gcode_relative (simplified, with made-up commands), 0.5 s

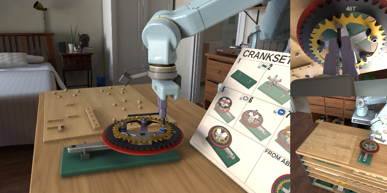R 574 187 942, -1 0 -100, 19 98 0, 4. Base. Camera 822 714 1156, -34 -89 -29, -93 35 1

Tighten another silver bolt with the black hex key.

G91 G1 X3.0 Y0.7 Z10.0 A-0.2 B0.0 C13.3 S0.0
